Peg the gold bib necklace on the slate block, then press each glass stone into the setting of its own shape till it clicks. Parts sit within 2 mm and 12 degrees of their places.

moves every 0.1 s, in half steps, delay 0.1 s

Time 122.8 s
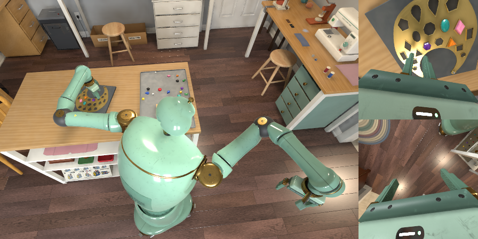C557 R613703286500600499418501557110e588669352 L362737451500600500424500565023e352691378

L615498515e504488544
L615498517500502498500e507488555
L617500516e511492565
L617500516e516498575
L615498515e521504580
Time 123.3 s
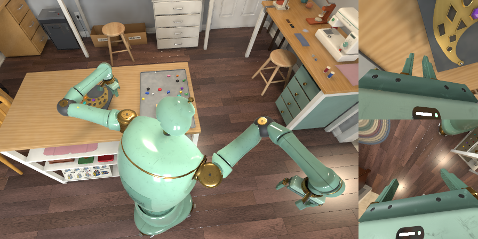C557 R613703286500600499418501557110e588669352 L392737455500600500424500565023e354687392

L615498515500502498500e528510587
L615498517e537520596
L613500517
L613498517
L613498515500502500500
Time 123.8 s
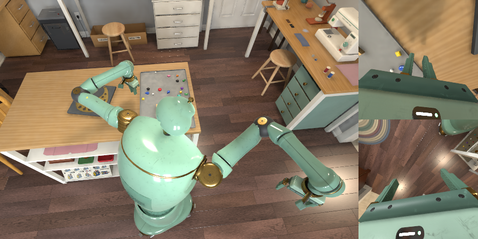C557 R613703286500600499418501557110e588669352 L422737460500600500425500566023e362691415

L609500514
L594510512
L574522510
L551524507
L533522506502502498500
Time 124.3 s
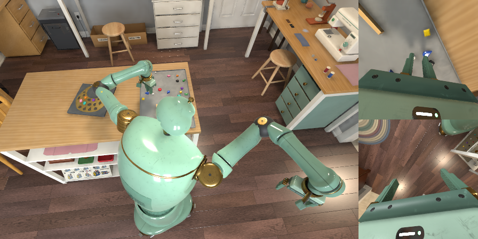C557 R613703286500600499418501557110e588669352 L447741464499600499425500566023e380702437

L516514502
hold
hold
hold
L498504502500498500500
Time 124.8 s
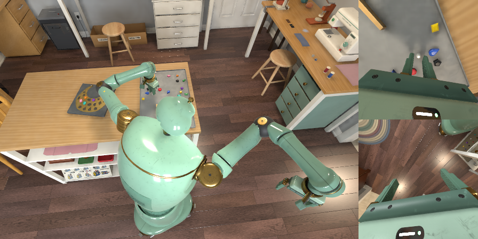C557 R613703286500600499418501557110e588669352 L450743464500600500426500567023e384705439

L499510504500496500500
L501514504
L500514502
L500512500
L498508498
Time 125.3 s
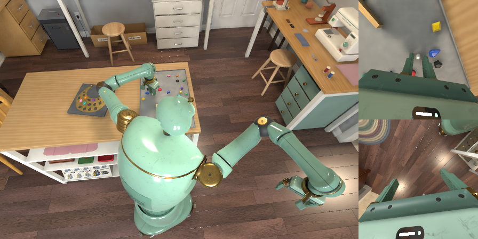C557 R613703286500600499418501557110e588669352 L450746465500600500425500566023e384705439

hold
hold
L500498500
L500498500500500500484
hold
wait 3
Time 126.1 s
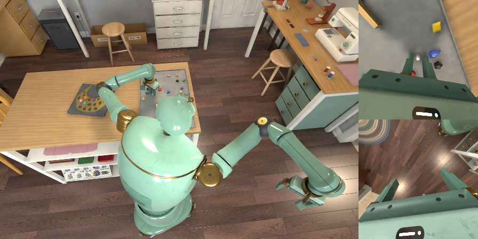C557 R613703286500600499418501557110e588669352 L450747465500600500425500566023e383706439

hold
L500496500
L500490500
L500482498
L498474498
L488468500
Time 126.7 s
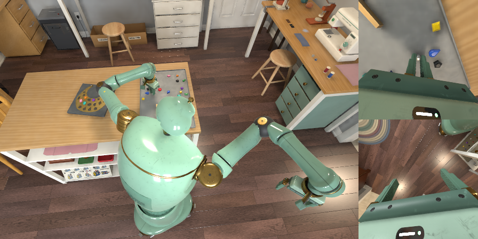C557 R613703286500600499418501557110e588669352 L450745465500600500425500566012e384705439

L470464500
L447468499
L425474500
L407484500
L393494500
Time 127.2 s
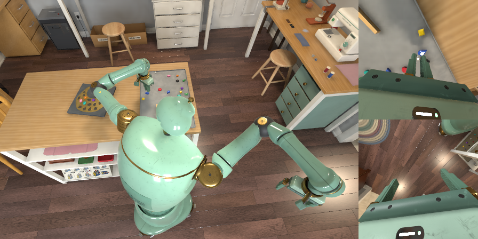C557 R613703286500600499418501557110e588669352 L440737465500600500425500566012e376700434

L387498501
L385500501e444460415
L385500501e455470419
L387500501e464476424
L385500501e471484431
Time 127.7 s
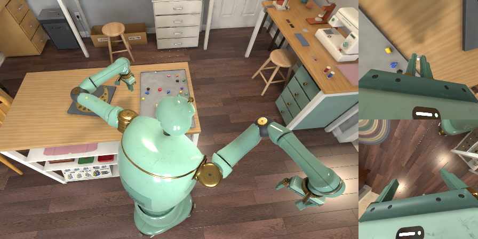C557 R613703286500600499418501557110e588669351 L411736465501600500425501566012e361690413

L385500501e478492440
L385500501e483496448
L385500501e486502455
L385498503e489504465
L385498503e493506475
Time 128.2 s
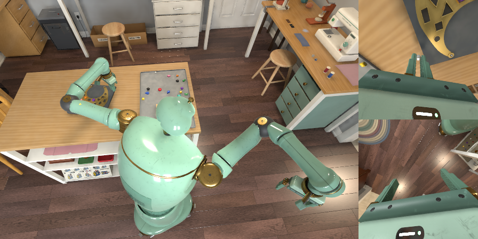C557 R613703286500600499418501557110e588669351 L380737465501600499425501566012e355687397

L385500503502498502500e496508482
L385500503e497512490
L385500501e498514500
L387500503e501510510
L402504503e502512518
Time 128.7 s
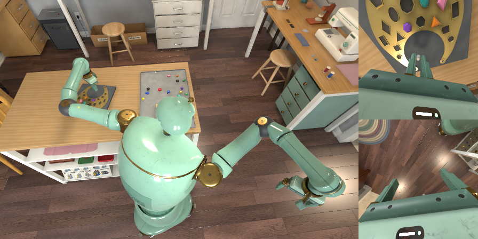C557 R613703286500600499418501557110e588669351 L350736465501600500424501565012e354690393

L420508503e503514522
L440510504501500504500
L460510503
L480506503
hold
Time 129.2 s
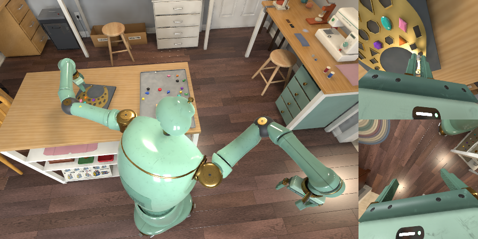C557 R613703286500600499418501557110e588669351 L331739466501600500424501565012e355693398

hold
hold
L500500500
hold
L500506502498500500500
L503510504
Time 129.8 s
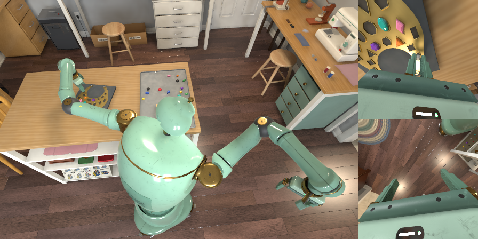C557 R613703286500600499418501557110e588669352 L330739466500600500424500565012e355693398

L503512504498500500500
L500512500
L500510500
L500508500
L500508500
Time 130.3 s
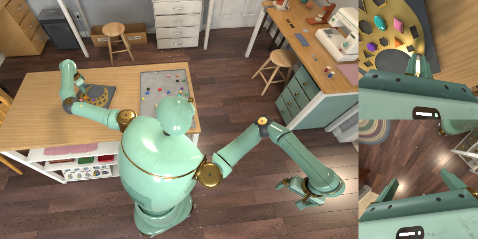C557 R613703286500600499418501557110e588669352 L330742466500600498424501565012e355693399

L500510500
L500508500
hold
hold
L498502500500500500500
hold
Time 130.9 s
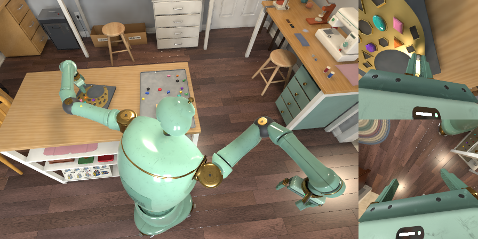C557 R613703286500600499418501557110e588669352 L330743466500600499424501565012e355694399

hold
hold
L500500500
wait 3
L500500500500500500515
L500500500500500500505
hold
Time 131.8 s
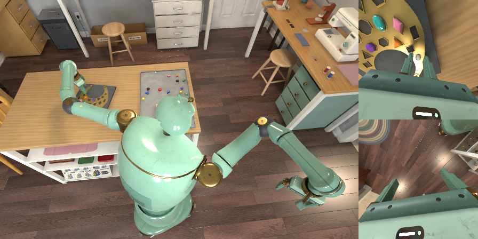C557 R613703286500600499418501557110e588669352 L330743466500600499424501565027e355694399

hold
hold
L500492500
L500486500
L500480498
L504478499500500500511
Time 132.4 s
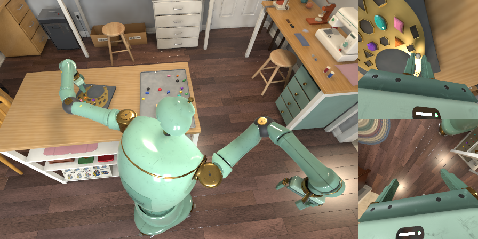C557 R613703286500600499418501557110e588669352 L330741466500600499424501565017e355693399

L518482500498504500500
L541486503500510498500
L563490502500514498500
L581492503500518500500
L598496505500520500500e499496490
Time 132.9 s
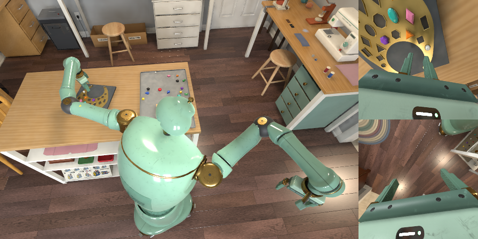C557 R613703286500600499418501557110e588669352 L340737467500600499429501571028e355691397

L606498506500520498500e500502500
L610500505500520498500e501502508
L610498505500520498500e504498516
L610498505500520498500e507498523
L612498505500520498500e510500531
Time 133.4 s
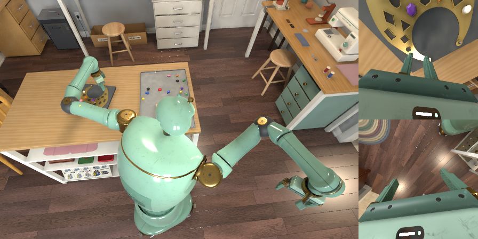C557 R613703286500600499418501557110e588669352 L367737469499600499443501582028e355690398

L612500505500520498500e513502539
L610498505500520498500e516504544
L610498505500520498500e521508554
L610498505500520498500
L608498506500520498500
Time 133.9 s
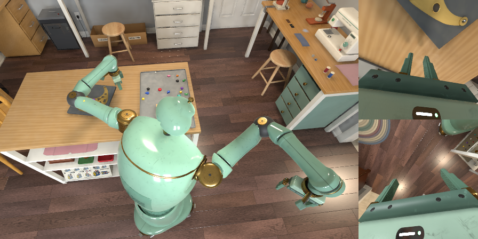C557 R613703286500600499418501557110e588669352 L397737471500600499459501591028e358691408

L608498506500520498500
L608498506500520500500
L608498506500520500500
L608498506500520498500
L608498506502520498500
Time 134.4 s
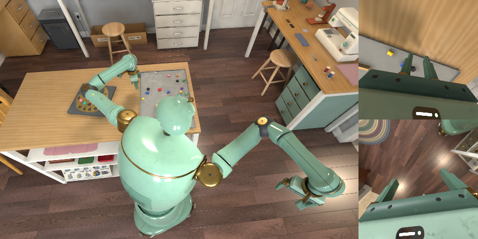C557 R613703286500600499418501557110e588669352 L428737473500600499479501598028e372697430

L608498506502520498500
L610498505500520500500
L608498506500520500500
L608498506502520498500e586504551
L608496506502520498500e589502545
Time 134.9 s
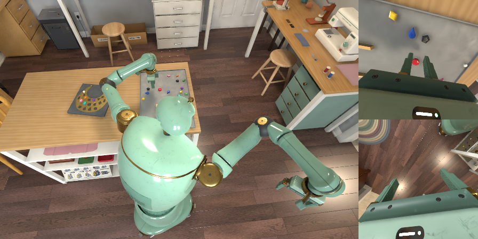C557 R613703286500600499418501557110e588669352 L457737475500600499497501600028e394702446

L606496506502518498500
L608498506500520500500
L606500506502520500500
L606500508502520498500
L598502507502520498500
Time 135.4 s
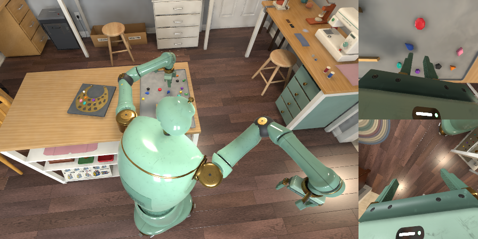C557 R613703286500600499418501557110e588669352 L483737477500600499513501599028e415702453

L583514505502520498500
L565524505502518498500
L543526504502514498500
L527520502502510498500
L510512501502506500500
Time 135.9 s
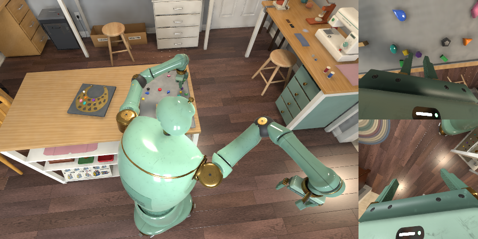C557 R613703286500600499418501557110e588669352 L501741478500600499529501596028e434705454

hold
hold
hold
L498508500
L498518500502498498500e498520498
L496520501e500524498
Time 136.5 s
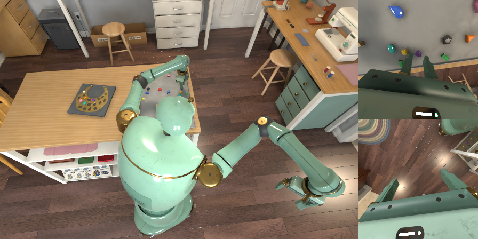C557 R613703286500600499418501557110e588669352 L501744478500600500530500595028e435709454

L498516500
L500512500
L500508500
hold
hold
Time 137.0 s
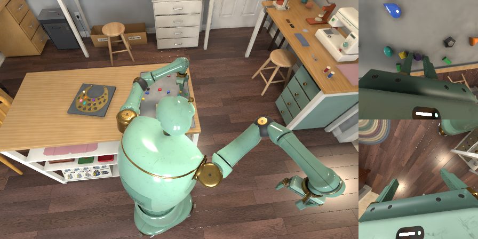C557 R613703286500600499418501557110e588669352 L501748478501600500529500596028e435711454

L500500498500500500481
hold
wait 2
L498498498
L498492498
L498484500
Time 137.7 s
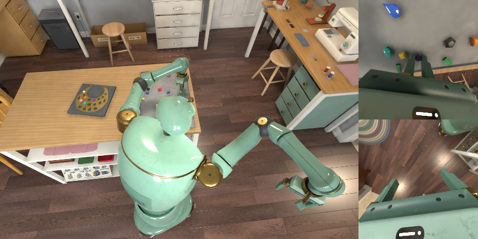C557 R613703286500600499418501557110e588669352 L501748478501600500530500596017e435711454

L500476500
L496470499
L481466494
L460464491
L438468486498498500500
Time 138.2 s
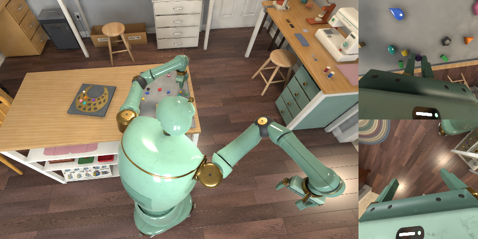C557 R613703286500600499418501557110e588669352 L499741478501600500529499596017e431706455

L419476485498496502500
L405486481
L394496480498498500500
L390500478498496500500
L390502478
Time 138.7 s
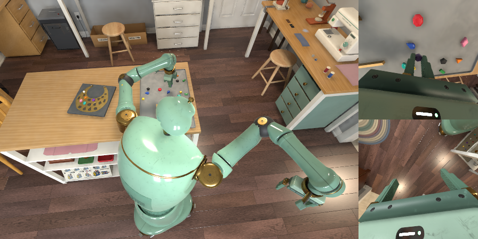C557 R613703286500600499418501557110e588669351 L479736474501600501527499596017e412703453

L392502478498496502500
L390502478
L390500478498496500500
L390502478
L390502480
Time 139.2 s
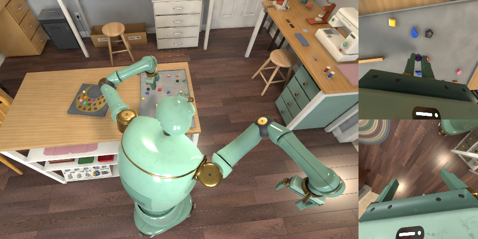C557 R613703286500600499418501557110e588669351 L450737469501600500524499597017e385701441

L390500480500496502500
L390500480
L392500478498496500500
L392502480
L392502480500496500500
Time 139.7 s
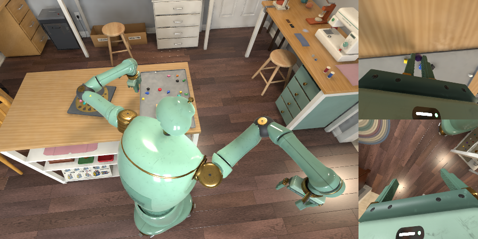C557 R613703286500600499418501557110e588669351 L419737463501600500521500598017e362691414

L392500480
L390500480500496502500
L393500482
L392500480500496502500e482500428
L392500480e485508435
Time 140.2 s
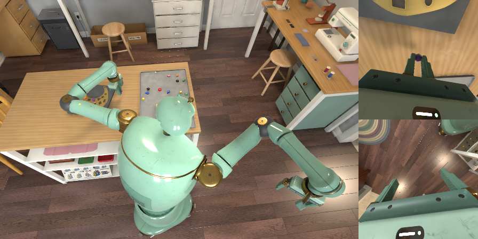C557 R613703286500600499418501557110e588669351 L393737458501600500519500598017e355686396

L392500480500496500500e491508445
L392500480e493508450
L393502482500496502500e494514458
L395502482
L399502481500496502500
